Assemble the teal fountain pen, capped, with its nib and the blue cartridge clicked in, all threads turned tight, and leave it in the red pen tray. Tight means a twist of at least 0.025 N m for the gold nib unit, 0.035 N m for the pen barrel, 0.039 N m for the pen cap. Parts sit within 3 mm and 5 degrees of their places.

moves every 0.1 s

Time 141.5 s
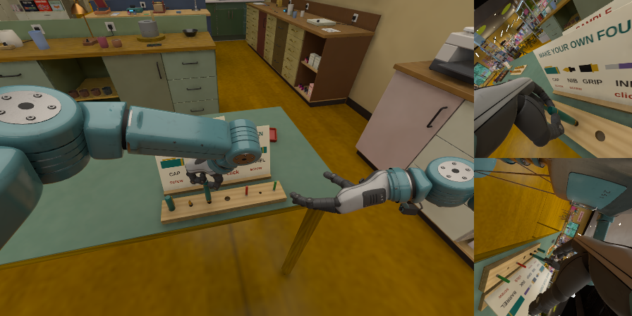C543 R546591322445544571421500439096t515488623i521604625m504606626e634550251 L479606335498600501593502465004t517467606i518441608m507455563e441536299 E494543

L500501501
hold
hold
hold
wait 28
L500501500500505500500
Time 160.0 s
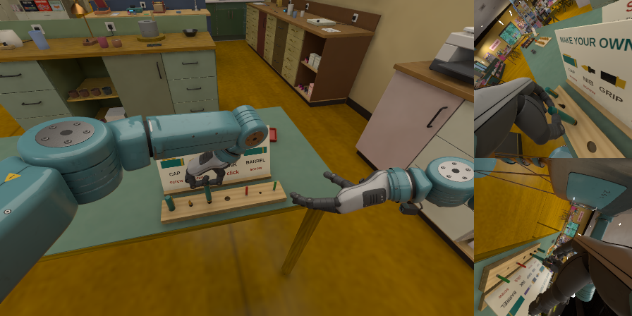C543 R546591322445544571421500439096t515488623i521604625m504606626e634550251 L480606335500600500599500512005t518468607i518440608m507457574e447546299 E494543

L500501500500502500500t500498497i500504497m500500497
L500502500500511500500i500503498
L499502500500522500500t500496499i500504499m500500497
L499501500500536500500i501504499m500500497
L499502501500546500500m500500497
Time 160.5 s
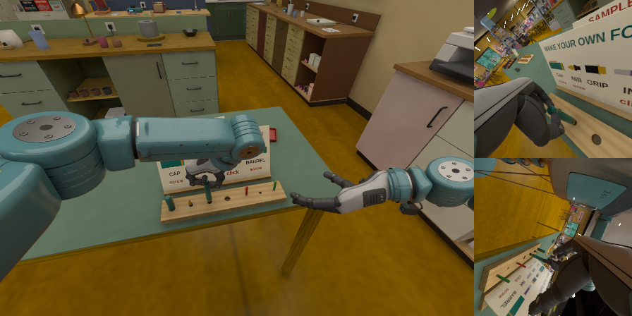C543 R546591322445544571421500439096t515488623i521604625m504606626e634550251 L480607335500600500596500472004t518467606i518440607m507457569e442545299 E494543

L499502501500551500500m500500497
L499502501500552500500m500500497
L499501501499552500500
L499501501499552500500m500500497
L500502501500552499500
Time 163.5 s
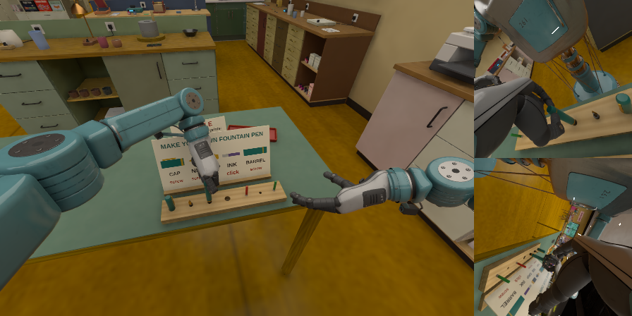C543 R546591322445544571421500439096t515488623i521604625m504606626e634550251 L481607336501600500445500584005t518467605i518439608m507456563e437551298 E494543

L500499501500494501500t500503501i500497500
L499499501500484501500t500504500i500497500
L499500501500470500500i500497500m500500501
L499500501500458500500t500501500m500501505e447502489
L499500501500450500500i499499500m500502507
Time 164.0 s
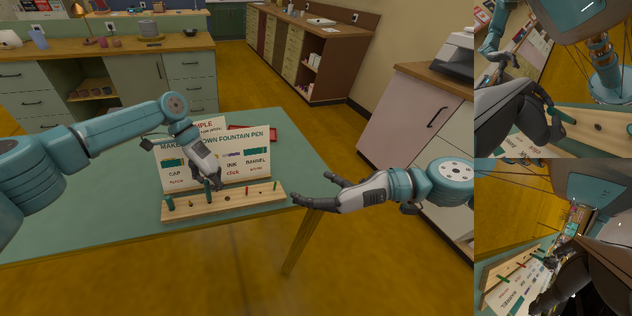C543 R546591322445544571421500439096t515488623i521604625m504606626e634549251 L481607336499600500412499548010t518471606i518435608m507456566e423552296 E494543

L499499501500448499500m500501508
L499500500500450499500m499500506e455490481
L499500500500453499500m499499504
L499500500501457499500m500499503e478474490
L499500500500461499500
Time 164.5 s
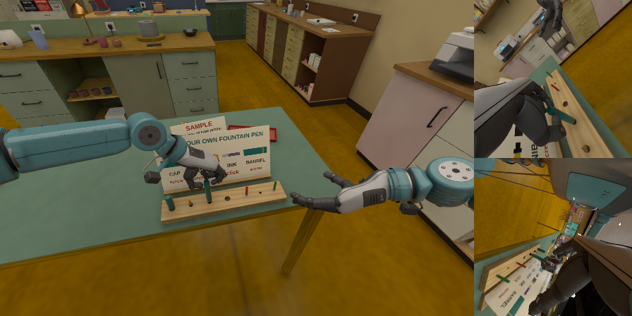C543 R546591322445544571421500439096t515488623i521604625m504606626e634550251 L480607337499600500407499464010t518471606i517435608m506457574e402545288 E494543

L499499500500464499500e493483496
L500500499500464500500e495497497
L499500500500462500500
L499499501500461499500
L500499501500457499500
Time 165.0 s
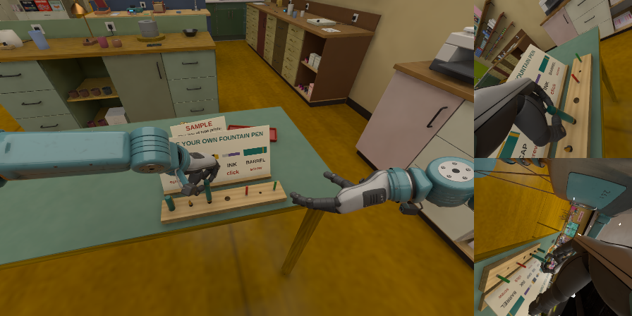C543 R546591322445544571421500439096t515488623i521604625m504606626e634550251 L480607336500600499451499413010t518471606i517435608m507456574e401542288 E494543

L500500500500452500500
L500500500501449500500e531507516
L500500500501447500500
L500500499500447501500
L500500498499447501500e546509514
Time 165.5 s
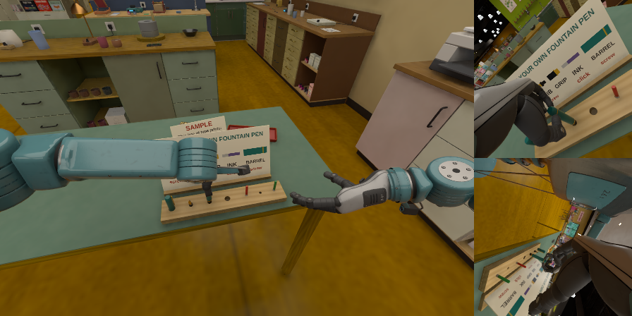C543 R546591322446544571421500439096t515488623i521604625m504606626e634549251 L480607336500600500541500409010t518471606i517435608m507456574e417548295 E494543

L500500498499447501500e546505511
L501501498500447501500e546493509
L501501498500448501500e546481507
L501499499500448500500e543486504
L501499500500452500500
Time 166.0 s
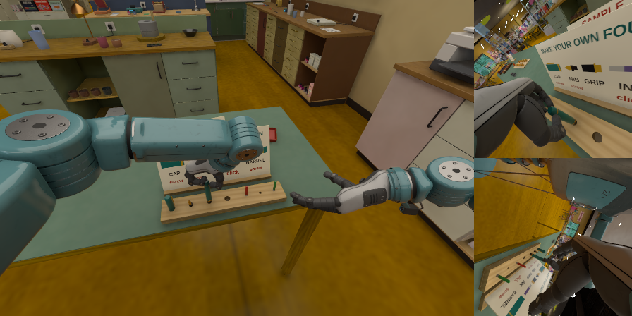C543 R546591322446544571421500439096t515488623i521604625m504606626e634549251 L480607335500600500598500482010t518471606i517435608m507456574e440544299 E494543

L501500499500463500500
L501501499500476500500
L500500500500489500500
hold
hold
hold
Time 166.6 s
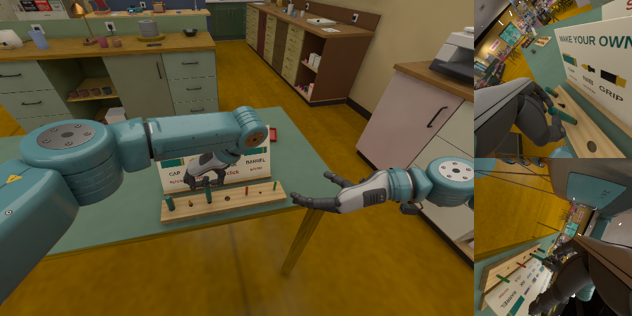C543 R546591322446544571421500439096t515488623i521604625m504606626e634549251 L480607335500600500599500512010t518471606i517435608m507456574e447547299 E494543

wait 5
Lt500498501i501503500
Lt500495500i501505500
L501500501
Li500505500
Lt500502500i500501500
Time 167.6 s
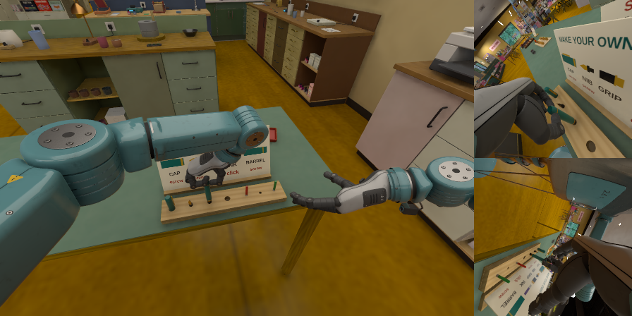C543 R546591322445544571421500439096t515488623i521604625m504606626e634549251 L480607335500600500599500512004t518467606i518440608m507456574e448547299 E494543

Lt500500499i500502498m500500499
L500501500500502500500t500498498i500503497m500500497
L499501500500511500500i500503498
L499501500500522500500t500496499i500504499m500500497
L499502501500535500500m500500497
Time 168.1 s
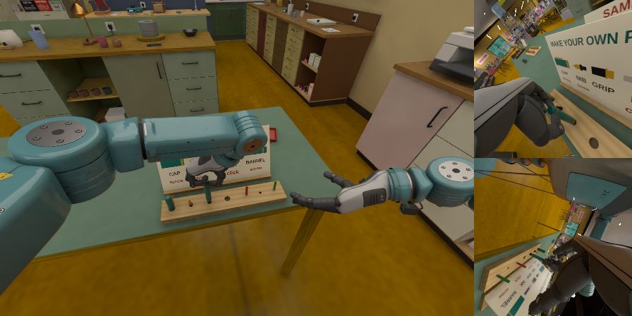C543 R546591322445544571421500439096t515488623i521604625m504606626e634549251 L480607335500600500599500489004t518467606i518440607m507456571e445546299 E494543

L499502501500546500500i501504499m500500497
L499502501500551500500m500500497
L499502501500552500500m500500497
L499502501500553500500
L500502501499553500500m500500497
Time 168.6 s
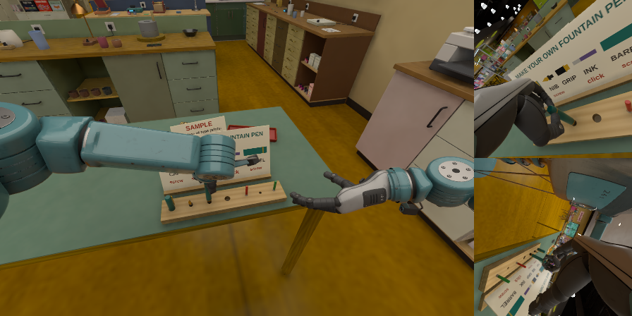C543 R546591322445544571421500439096t515488623i521604625m504606626e634549251 L480607336499600500549501413004t518467606i519440607m507456567e426540298 E494543

L500502501499552499500
L500502501499552499500m500500497
L500502500500553500500
L500502500500553500500
L500502501499552500500m500499499
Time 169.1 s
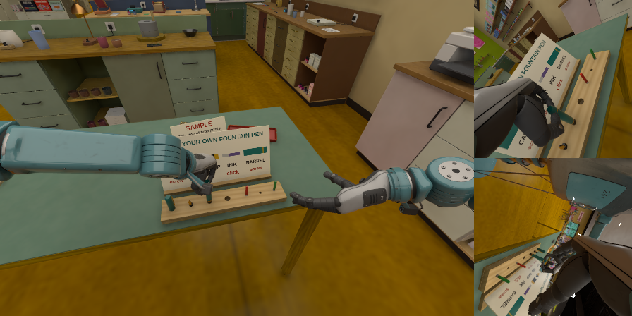C543 R546591322445544571421500439096t515488623i521604625m504606626e634549251 L480607336499600500456499410004t518467606i519440607m507456563e405538290 E494543

L501502501498551499500
L503501501495544495500
L503500501492539493500
L501501501495545497500
L500502501504559500500
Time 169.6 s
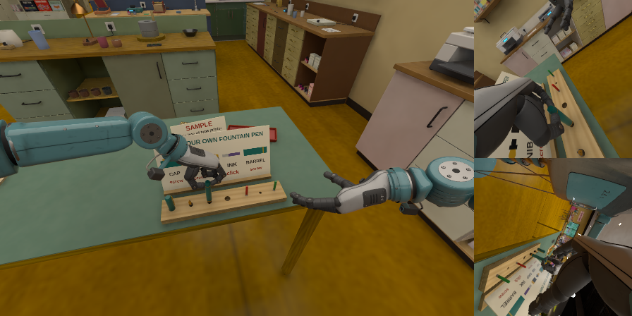C543 R546591322446544571421500439096t515488623i521604625m504606626e634549251 L481607336500600494404498474004t518467606i519440608m507455563e403542289 E494543

L500503501508565499500
L501503501504561498500
L501502500500556499500
L501502498499552500500
L501502498499542500500
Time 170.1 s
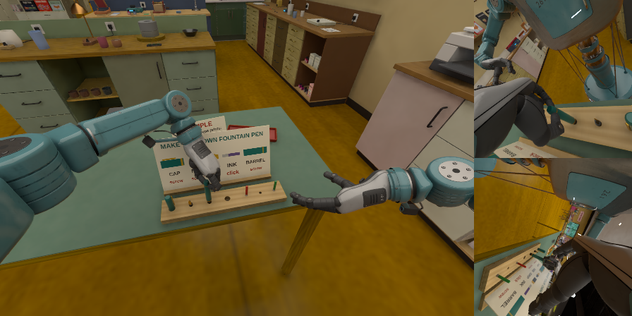C543 R546591322446544571421500439096t515488623i521604625m504606626e634549251 L481607336501600500429500570004t518467606i519440608m507455563e426552297 E494543

L501502498500530501500
L500501499500516501500
hold
hold
hold
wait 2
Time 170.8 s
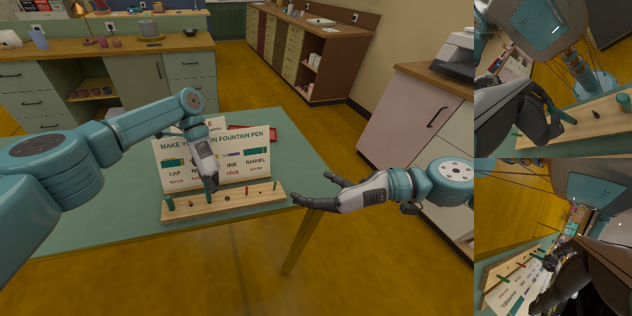C543 R546591322446544571421500439096t515488623i521604625m504606626e634549251 L481607336500600500445500584004t518467606i519440608m507455563e437551298 E494543

L500500500500500500500t500499499i500502499
Lt501500500i500501500
Lt500501500i500499500
L500499500500497501500t500502500i500498500
L500499500500489501500t500503501i500497500
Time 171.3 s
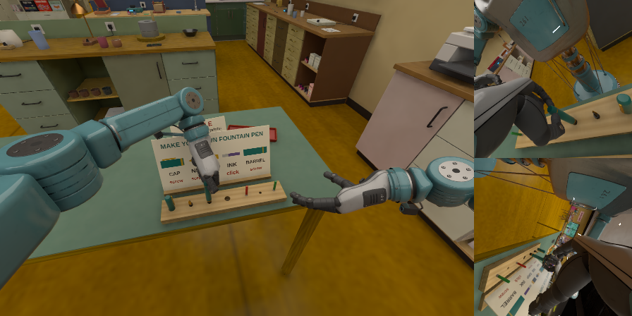C543 R546591322445544571421500439096t515488623i521604625m504606626e634549251 L481607336500600501443499582006t518468606i518438608m507455563e437551298 E494543

L499500501500478500500t500504501i500497500
L499501501500464500500t500502500i500497500m500500501
L499500501500453500500i499498500m500501505e445502487
L499499501500448499500t499500500m500501506
L499499501500448499500m500500506e451493482
